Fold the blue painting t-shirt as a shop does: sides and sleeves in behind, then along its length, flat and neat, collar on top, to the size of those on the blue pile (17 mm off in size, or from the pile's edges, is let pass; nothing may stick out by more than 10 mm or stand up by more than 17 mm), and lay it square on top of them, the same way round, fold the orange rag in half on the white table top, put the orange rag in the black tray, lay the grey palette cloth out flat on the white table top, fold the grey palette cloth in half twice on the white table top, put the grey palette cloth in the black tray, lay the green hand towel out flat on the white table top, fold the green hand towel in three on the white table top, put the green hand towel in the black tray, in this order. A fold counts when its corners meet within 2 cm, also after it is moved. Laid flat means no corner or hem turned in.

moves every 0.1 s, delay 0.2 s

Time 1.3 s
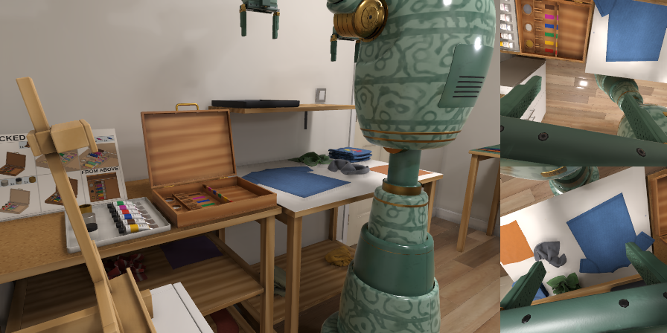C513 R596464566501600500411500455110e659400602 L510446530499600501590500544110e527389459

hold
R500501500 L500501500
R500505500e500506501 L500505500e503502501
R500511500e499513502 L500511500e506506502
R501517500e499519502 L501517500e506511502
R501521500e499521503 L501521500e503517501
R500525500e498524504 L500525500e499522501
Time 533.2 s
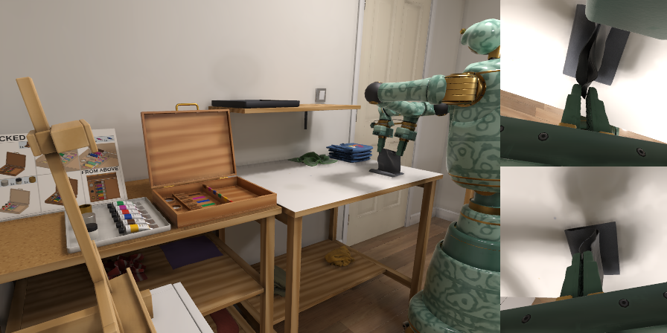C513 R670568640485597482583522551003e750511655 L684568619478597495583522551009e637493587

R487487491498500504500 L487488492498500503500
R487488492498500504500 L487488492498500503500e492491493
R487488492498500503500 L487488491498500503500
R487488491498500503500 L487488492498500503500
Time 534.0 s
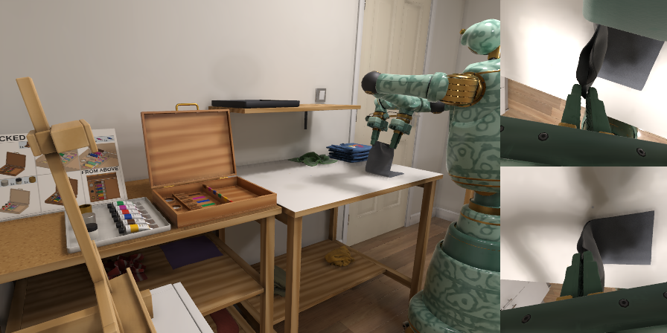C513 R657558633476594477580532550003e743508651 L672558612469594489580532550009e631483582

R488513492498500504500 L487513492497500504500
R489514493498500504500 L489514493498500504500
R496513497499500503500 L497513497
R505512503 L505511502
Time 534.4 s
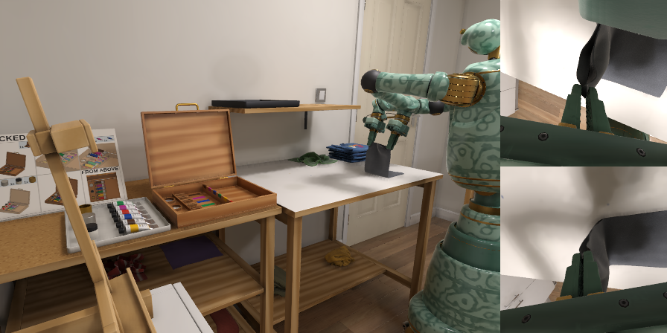C513 R652560629472592474578538549003e740511648 L666560608464592485578539549009e630482580

R510512505 L509511505
R510512505 L509512506e506513507
R509512505 L509512505e507514507
R509512505 L509512505500500500500
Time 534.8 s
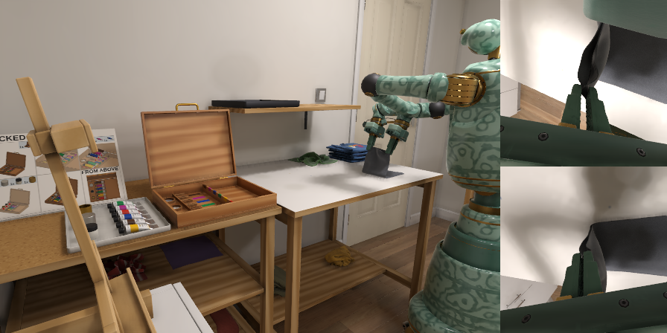C513 R652565630469591473577541549003e742515648 L667565608462591485578541548009e631486583

R510511505499500501500 L510511505500500501500
R511511506499500502500 L511512506499500502500
R511512506498500502500 L511512506499500502500
R511512506498500502500 L511512506499500502500
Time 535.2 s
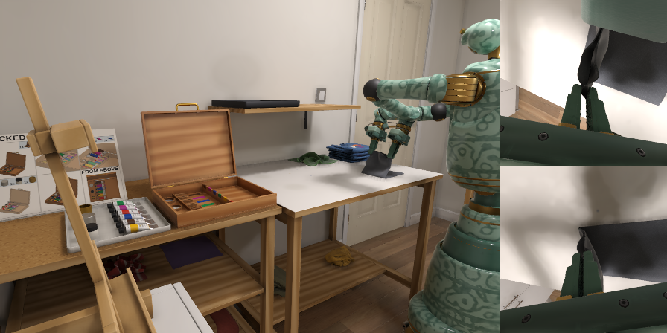C513 R656570632469591473577541548003e746518650 L671570611461591484577541548009e635491586

R511512506499500502500 L511511506
R511512506499500502500 L511512506499500502500
R511512506499500502500e513506504 L511512506499500502500
R510511506499500502500 L510511506499500502500
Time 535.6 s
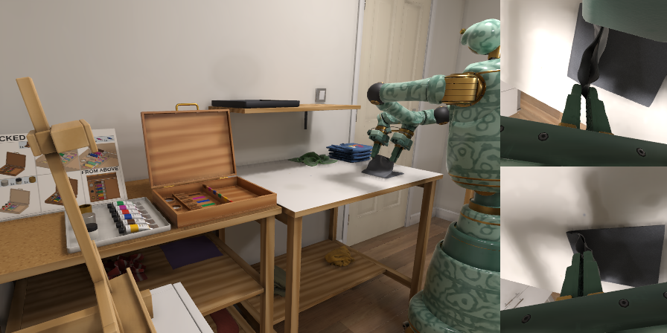C513 R660576635466589471576544548003e752523651 L675576614459589482576544548009e642495591

R507507504 L506507504
hold
hold
hold
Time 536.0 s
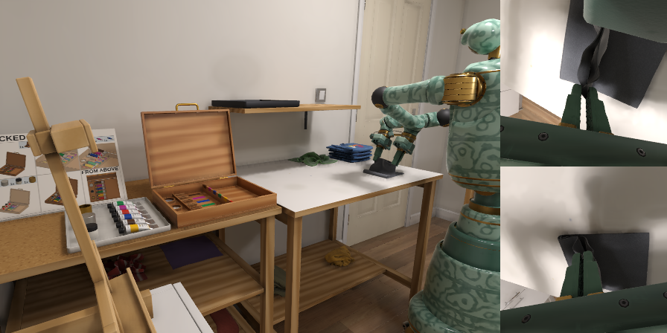C513 R664580637464588469575547547003e757525653 L679580616456588481574548547009e648498594

R503503502 L504503501
R506507504499500501500 L508506503500500501500
R508509504 L509508505
R508508504499500502500 L508508505500500501500
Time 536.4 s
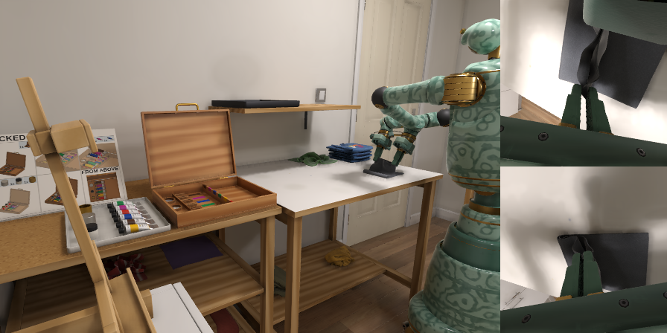C513 R665581638464588469575547547003e757525653 L680581616456588481575547547009e648499595

R507508504 L507509504499500501500
R507508504 L508509504
R507508504500500501500 L508508505500500501500
R508508504 L508507505500500501500
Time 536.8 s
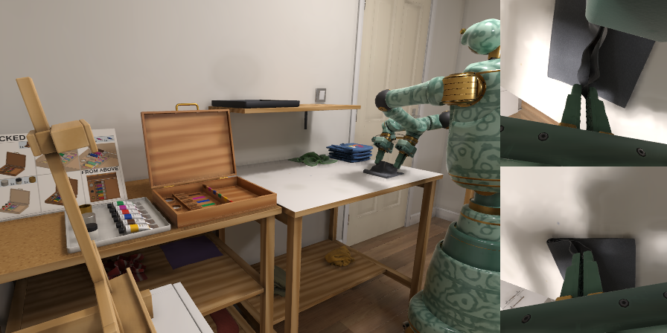C513 R668585640462587468574549546003e761528653 L683585618455587480574549546009e653502597

R507506504499500501500 L508506504
R506504503499500501500 L508504504500500501500
R506504503499500501500 L507504504
R506504503 L507504503499501501500
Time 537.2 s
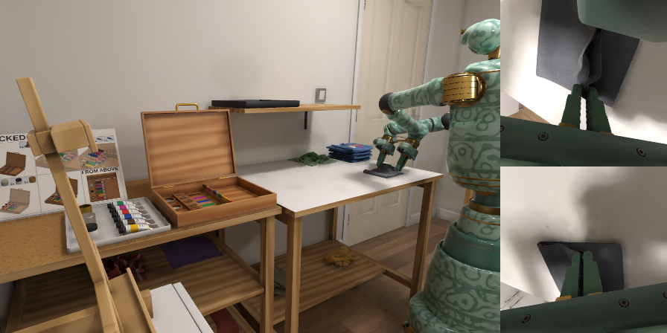C513 R671588642461586468573550546003e764530653 L686588620454586479573550546009e658505598

R506503503500500501500 L506503503
R506503503500500501500 L506503504500500501500
R506503503499500501500 L506503504500500501500
R505503503499500501500 L507503503500500501500
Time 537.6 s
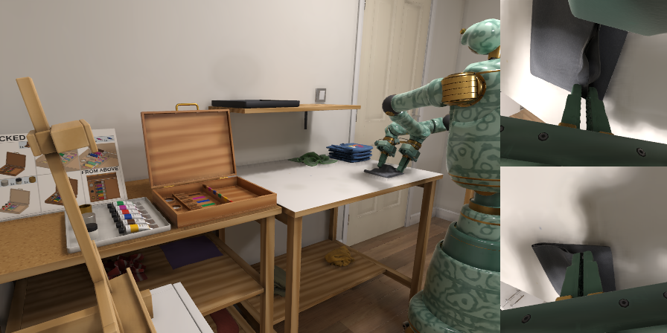C513 R673590643460586467573551545003e767532653 L689590622453585479573552545009e663507599

R503502502 L504502502
Le501504500
hold
hold
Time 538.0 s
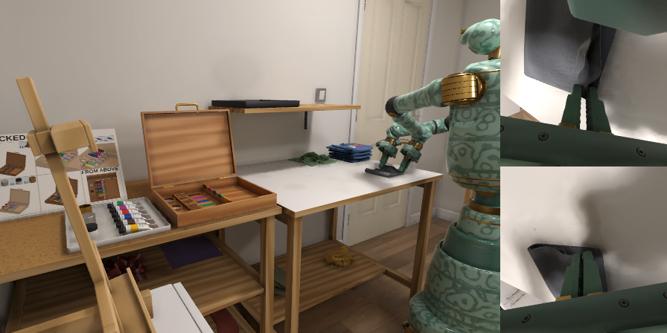C513 R675591644459585466572553545003e769533653 L692591624451585478572553545009e666509600

hold
R501500501 L501499499
R502500502 L502499499
R502500503501500499500 L503499499500500499500
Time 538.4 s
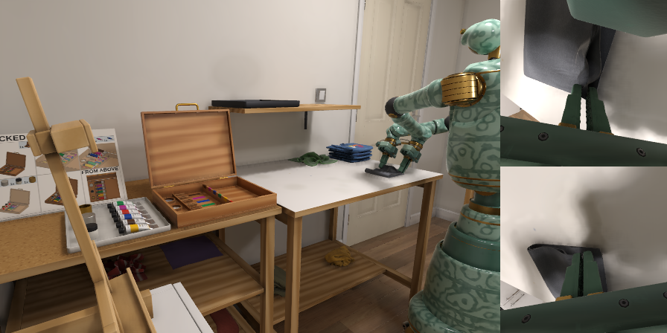C513 R675591644459585466572553545003e769533653 L691591624451585478572553545009e666509600

R502500503
R501500502 L501499499501500499500
hold
hold
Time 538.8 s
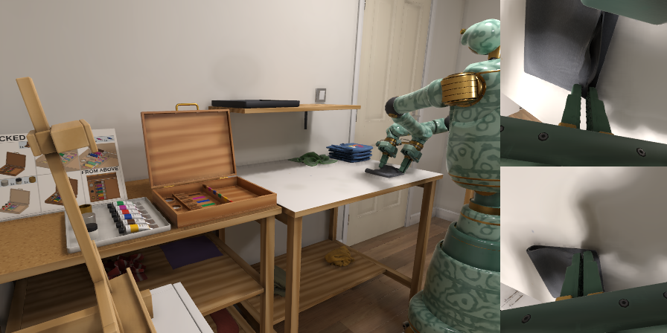C513 R676591646460585467572552546003e769532654 L692591623452585478572552545009e666509600

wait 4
L500500500
hold
L500500499
hold
hold
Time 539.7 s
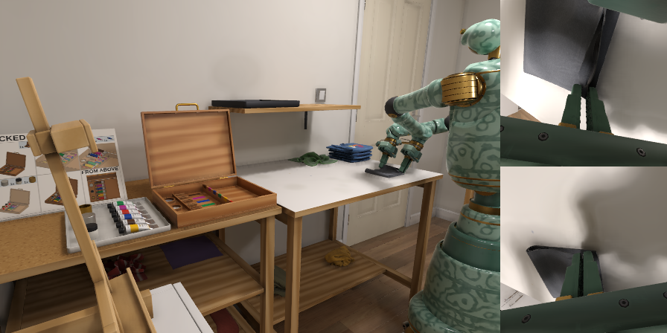C513 R676591646460585467572552546003e769532654 L692591623453586479573551546009e666509600

R498498498500500500533 L498498498500500500527
R495495496 L495496497
R492494495 L494495496
R493495496 L495496496
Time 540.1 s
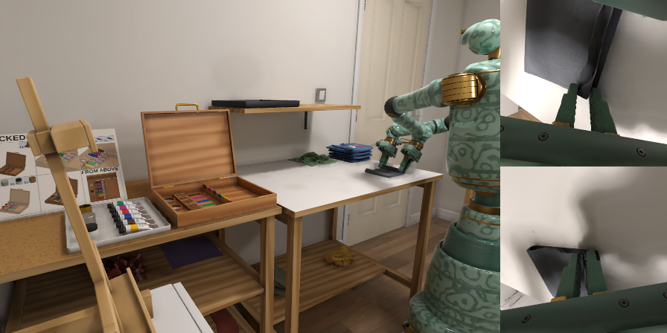C513 R676591645460585467573552545025e769532654 L692590623453586479573551545032e665509600

R496496498 L497497498
L499498499
R500499499
hold
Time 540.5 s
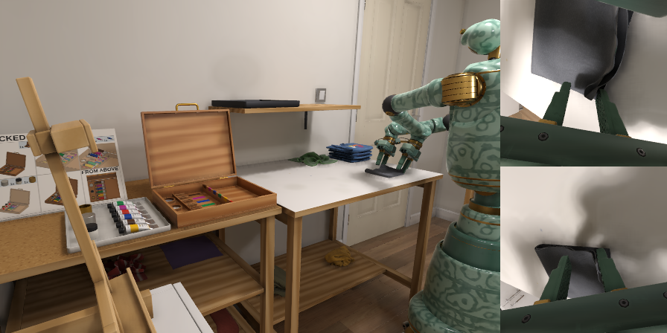C513 R673589644460585467573552545036e766531653 L690589622453586479573551545036e663507599

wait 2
R501500500503501495510 L500501500503500496510
R503500501506501491500 L501502501505500491500
R502499501507500489500 L500502500506500488500
R503500501507500488500 L501502500507500488500
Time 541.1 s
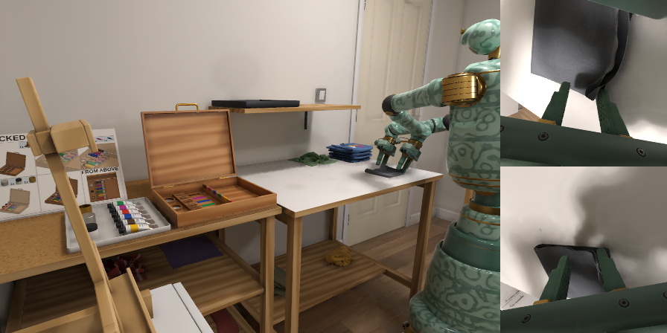C513 R673589644462587468574549546046e766531654 L690589622454587481574549546046e661507599

R503500501507500488500 L501503500507500489500
R503500501507500489500 L501502501507500489500
R503499501506500489500 L501502501507500489500e476511483
R503499500506500489500 L501502501507500489500
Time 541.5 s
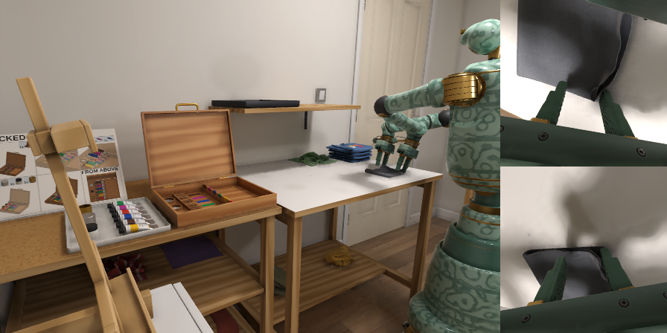C513 R675589645477595478581531550046e759526654 L690590622470595490581531550046e650509594

R503499501507500489500 L501502500507500489500
R503499501507500489500 L501501500506500489500
R504500501505500492500 L501502500504500492500
R504500501 L501504500502500496500
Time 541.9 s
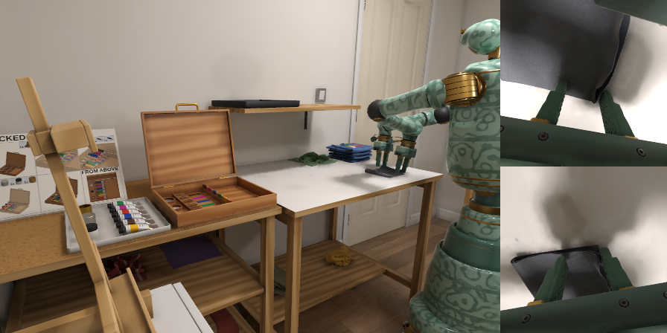C513 R676589645493599488584512552046e751521652 L690591623486599500584512553046e641513587

R504501502501500498500 L501505500502500498500
R504501502501500498500 L500504500
R504500502 L500502499501500499500
R505500503
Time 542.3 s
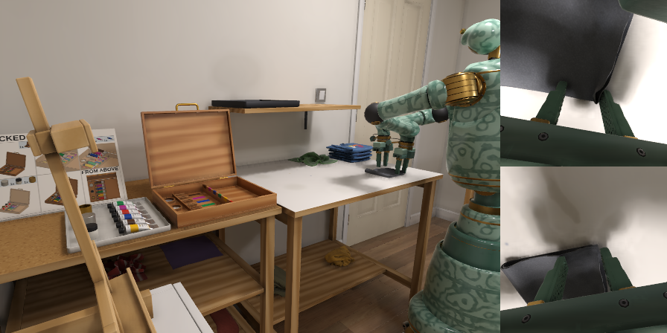C513 R677590646501600492585503552046e748520651 L691593623494600505585503553046e637516583

R507500504
R507501503
R506502503
R505503503
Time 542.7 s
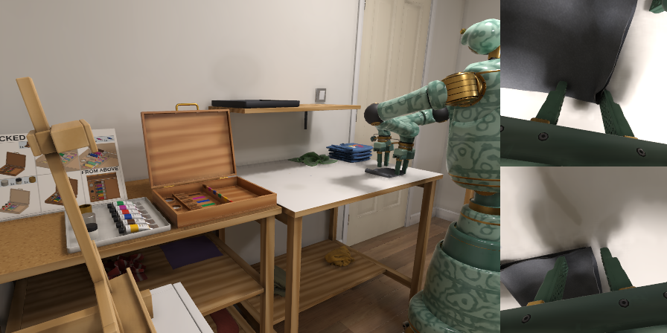C513 R679590648502600493585502552046e749520651 L691593623495600505585502553046e636516582

R505503503
R505503502
R504503502
R503504501
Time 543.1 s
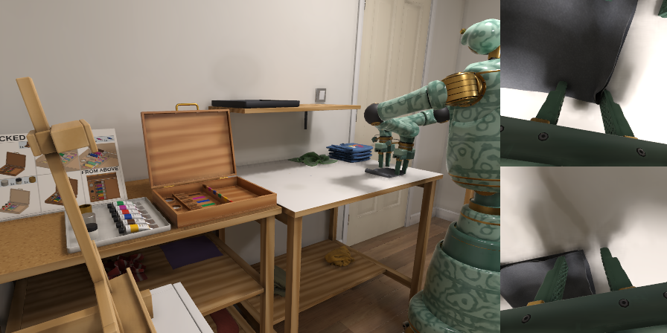C513 R682591649502600493585502552046e752520652 L691593623495600505585502553046e636516582

R502504501
R502504501
L500497499
R501501500 L500495500
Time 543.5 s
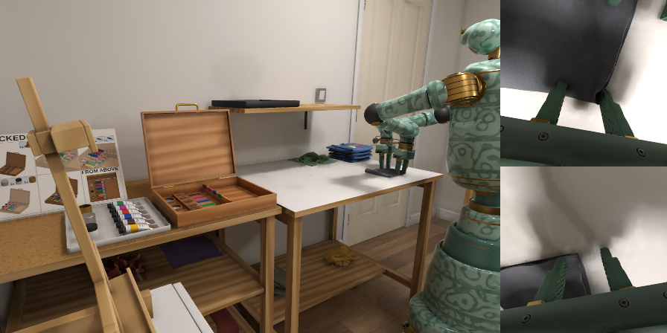C513 R683593650502600493585502553046e753521653 L691593623495600505585502553046e636516582

L502494502
L505494503
L506494503
L505494503
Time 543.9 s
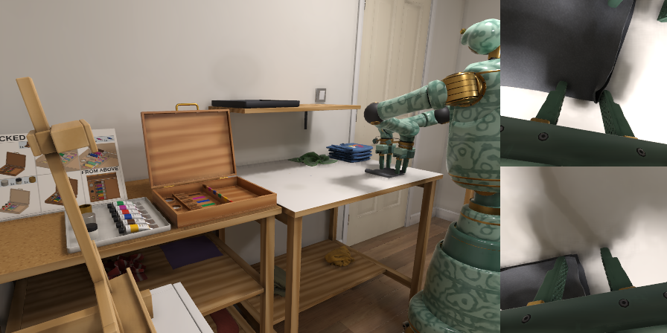C513 R683593650502600493585502552046e753522653 L691592623495600505585502553046e636515582

L505496503
L506499503
L506501503
L505501503
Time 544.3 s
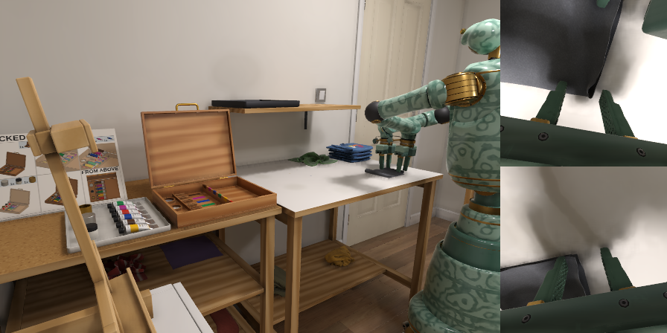C513 R683593650502600493585502552046e753522653 L693589625495600505585502553046e638514584

L505500503
L506500503
L506502503
L505503503
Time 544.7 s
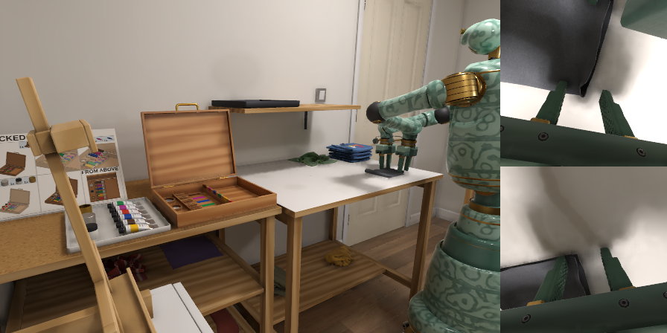C513 R683593650501600493585503552046e753522653 L695590626495600505585502553046e640514586

L505503503
L505503503
L503503502
L502502500
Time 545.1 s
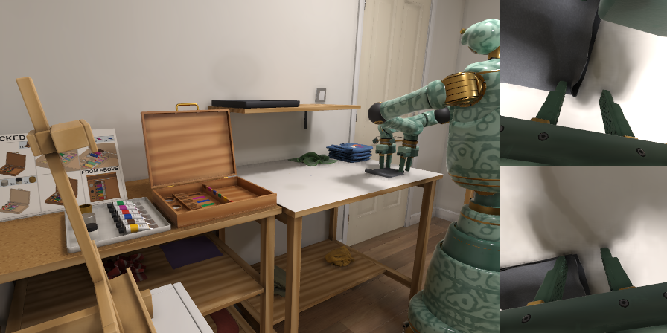C513 R683593650501600493585503552046e753522653 L698591627495600505585502553046e643515587

L501502500
L501503500
L501503500
L501502500
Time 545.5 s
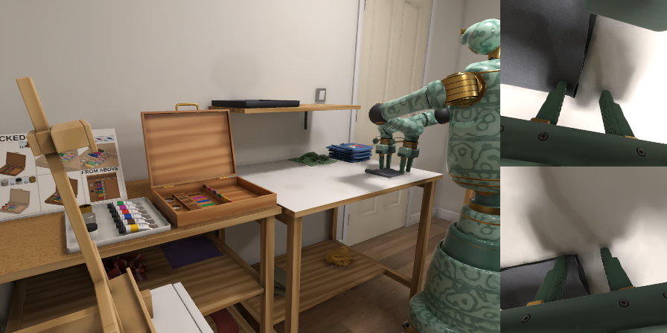C513 R683593650501600493585503552046e753522653 L699592628495600505585502553046e644516587

L501502500
hold
L501501500
hold
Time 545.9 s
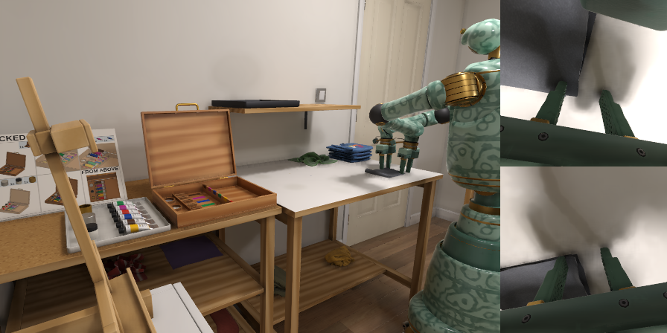C513 R683593650502600493585502552046e753522653 L699593628494600505585502553046e644517588

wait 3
L500501499
L499501498
L498501497
L497501497
L497501497
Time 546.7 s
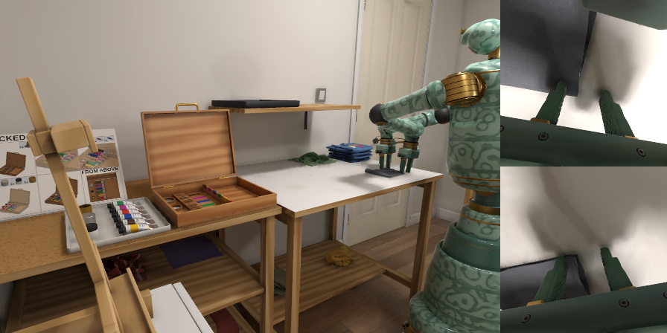C513 R683593650501600493585502552046e753522653 L699593628494600505585502553046e644517587

L497501497
L497501497
L497501497
hold
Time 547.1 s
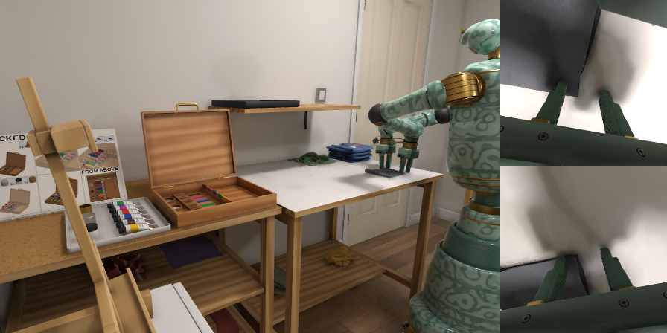C513 R683593650501600493585503552046e753522653 L698593627495600506585502553045e643517587

hold
L499501499
hold
R501500500
R501498500 L499498499
R501495500 L499495499
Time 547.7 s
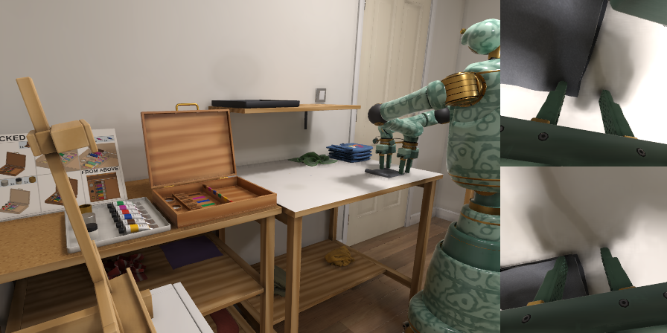C513 R683593650501600493585502552046e753522653 L697593627495600506585502553045e642517586

R500493500e499493503 L500493499
R500491499 L500492499
R500487501 L500488498
R500483502 L499483497499500501500
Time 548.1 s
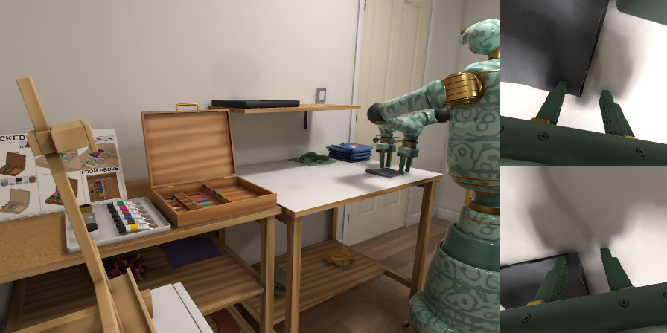C513 R683591650502600493585502553046e753520653 L697591626495600505585502553046e641516586

R500480502 L499482496
R500480502499500501500 L499482495
R500480502 L499481495
R500481502 L499482496
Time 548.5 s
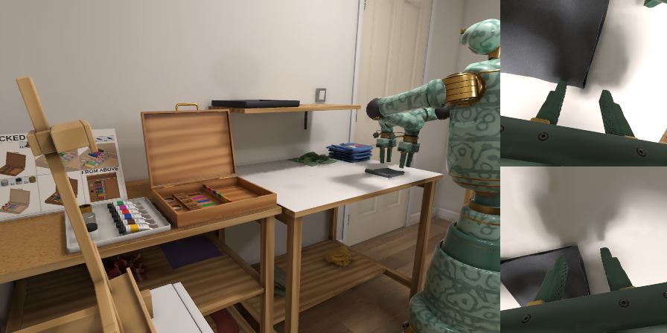C513 R683584651502600493585502552046e754516655 L696584625494600505585503553046e640511587

R500488501 L500489497499500501500
hold
hold
hold
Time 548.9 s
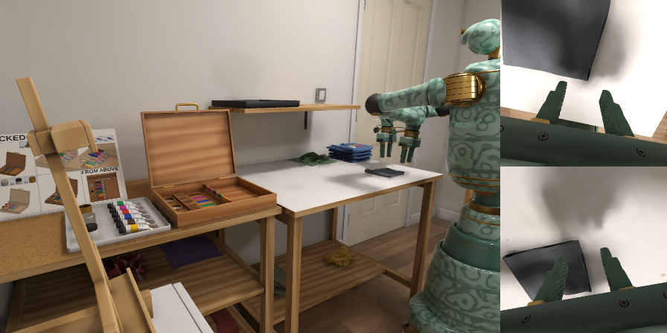C513 R683578652501600492585503552046e755513657 L696578623493600504585504553046e639506587

R506499501500504500500 L497499499500508500496
R513498502501508501500 L493499498499515499500
R515498503501510501500 L491499498499518499500
R515498502501511500500 L491500497499519500500
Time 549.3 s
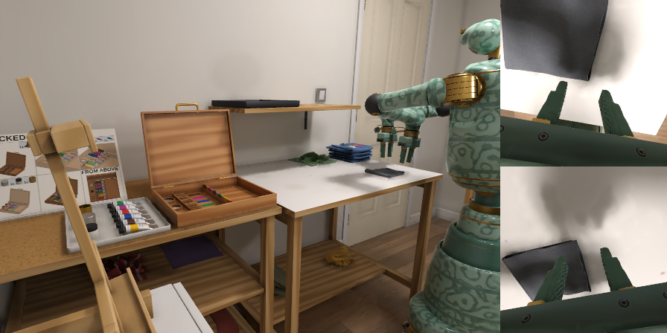C513 R685578652501600492587503549046e756513658 L695578623493600504589504546042e638506587

R514498502501511500500 L492500497499519500500
R515498503501511500500 L492499498499518500500
R515498503501510500500 L492499498499518499500
R515498503500510500500 L491499498499519499500
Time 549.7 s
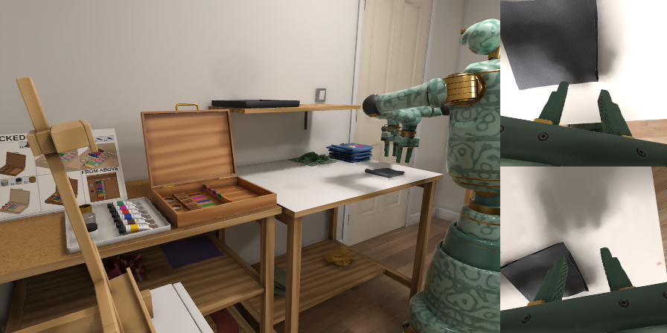C513 R691577653499600494594503535046e763512661 L691578622495600504598504520042e634507584

R514498502500510500500 L491499497499519500500
R514498503501511500500 L491500497499518500500e494505492
R515498503501511500500 L492500498498518500500e494506492
R514498502501510500500 L491499498499518500500
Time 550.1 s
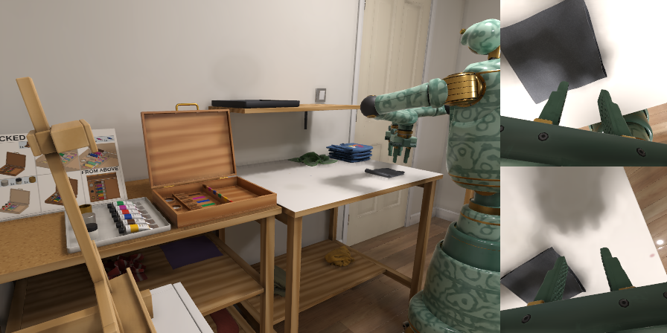C513 R697577655498600496598503520046e770510663 L687578621497600504600503492042e631508580

R515498503501510500500 L491499497499519500500
R515497503501510500500 L491499497499519500500
R514497502500510500500 L492499498499518500500
R514498503501511500500 L492500498499518499500
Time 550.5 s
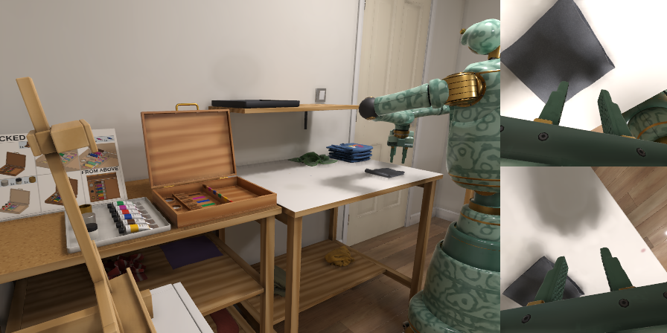C513 R704576656497600498600503504046e776509665 L684578621498600503594503465042e628510577

R515498503501511500500 L491500497498518499500
R515498502501510500500 L491499497498519500500
R515498503501510500500 L491499498499519500500
R515498503501510500500 L491500498499518500500
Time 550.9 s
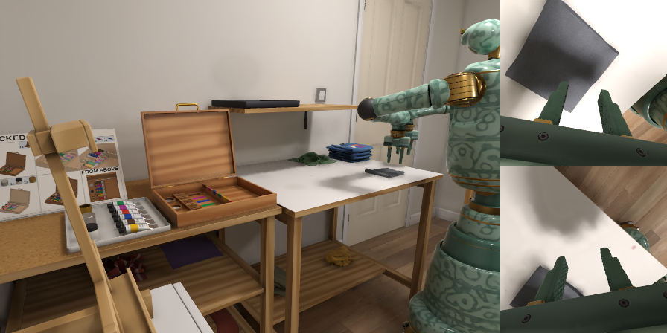C513 R710575658496600500599504488046e782507666 L680578620500600501580501441042e626510573

R513498501500510500500 L492501498499518500500
R512499499500509500500 L493501498500518500500
R512499499500508500500 L494502499500518500500
R512499499500508500500 L494502500500518500500
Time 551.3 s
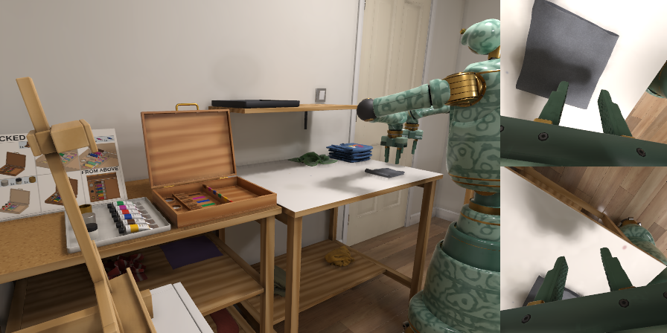C513 R716574658496600501596504474046e788506667 L676578619500600500561500421042e624511571

R512500499500508501500 L494502500500518500500
R512500499501508501500 L493502499500518500500
R512499499501508500500 L493503499500518500500
R512499499500508500500 L494503499500517500500
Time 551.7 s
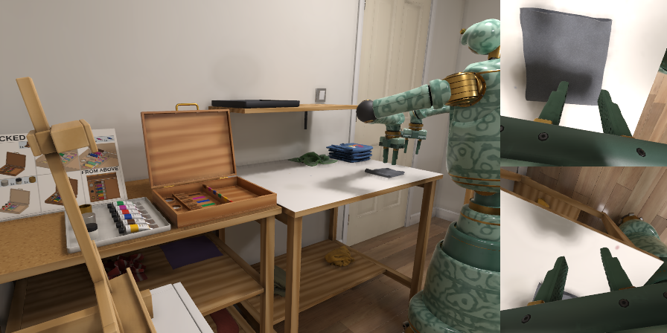C513 R721574658495600502592505462046e793505666 L673579619500600500538500407042e623512569

R512499499500508500500 L494502500500517500500
R512499499500508501500 L494502500500518500500
R512499499501508501500 L494502500500518500500
R512499499501508500500 L493502499500518500500
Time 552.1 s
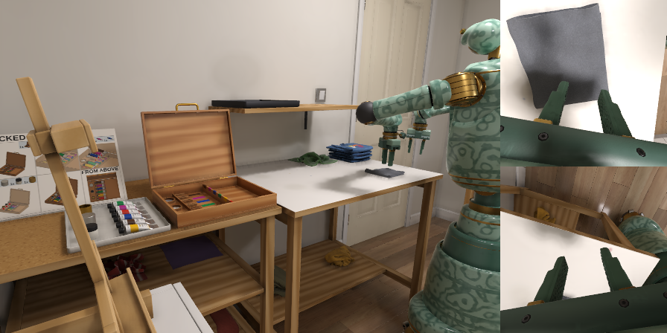C513 R726574658495600503587506451046e798505666 L671580619500600500512500401042e622514567

R512499499500508500500 L493502499500518500500
R512499499500508501500 L494503499500518500500
R512500499500508501500 L494503500500518500500
R512500499500508500500 L494502500500517500500
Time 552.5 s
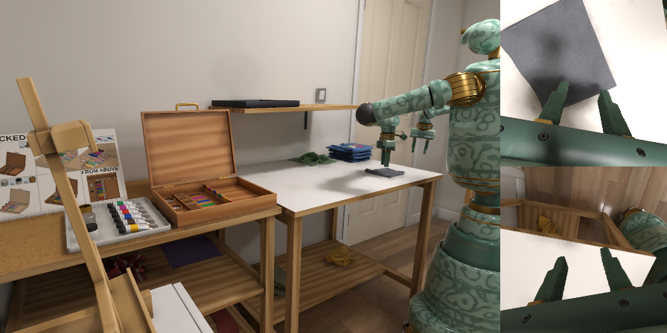C513 R731574658495600505581507441046e804504665 L668581619500600500485500401042e621515565

R512499499501508500500 L493502499501517500500
R512499499501508500500 L493502499501518500500
R512499499500508501500 L494502499500518500500
R512499499500508501500 L494502500500518500500
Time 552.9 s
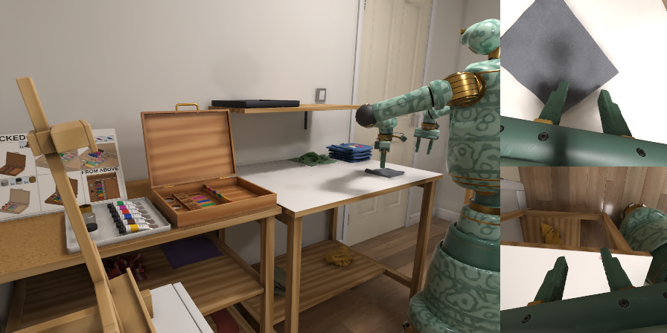C513 R736574658494600506573508432046e809503664 L665583619500600500460500408042e621516563

R512499499500508500500 L494502500500518500500
R512499499501508500500 L493502499500518500500
R511499499501507501500 L493502499500517500500
R512500499500508501500 L494503499500518500500
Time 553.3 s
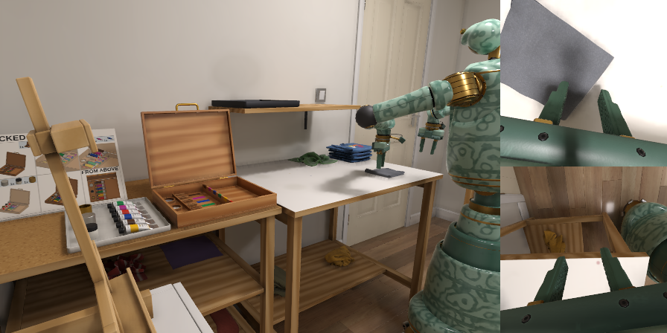C513 R741573657494600507564509424046e814503663 L662584619500600500437500423042e620517561

R512500499500508500500 L494503500500518500500
R512499499500507500500 L494502500500516500500
R507499499500504500500 L496500500500510500500
R502499500500502500500
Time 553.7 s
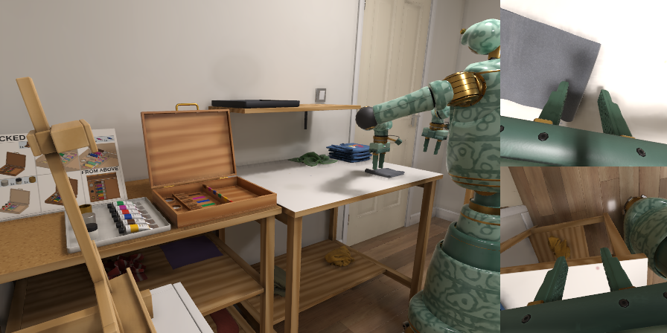C513 R746573657494599509555510417046e819502661 L659585618500600500419500442042e620518559

R500500500
hold
L501501499
L501505500501500498500
L502509502502500497500
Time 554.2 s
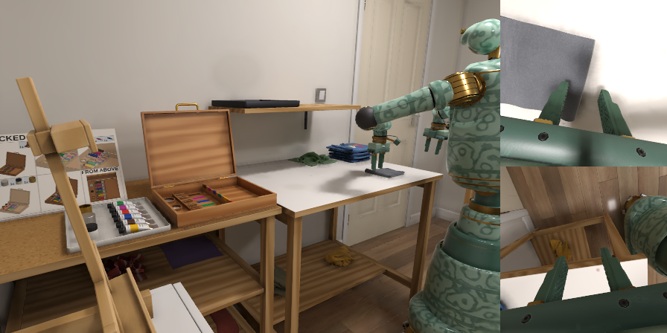C513 R747573657495599509552510415046e821502660 L658585618500600500415500447042e619519559

L502511503503500496500
L503511502503500496500
L502509501
L501505500
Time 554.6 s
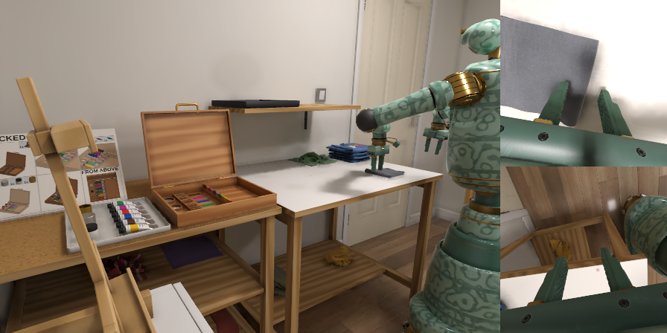C513 R747573657495599509552510415046e821502660 L659588619504600503415504447042e620521557

L501505500
L500505499
L500505499
L500504500
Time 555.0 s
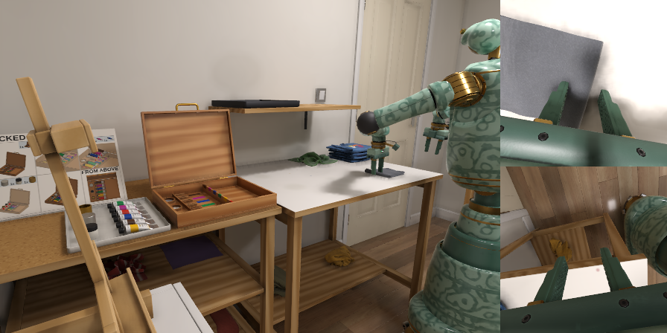C513 R747573657495599509552510415046e821502660 L660592620506600504415507447042e620523556

hold
hold
L501501500500500500496
L502500501
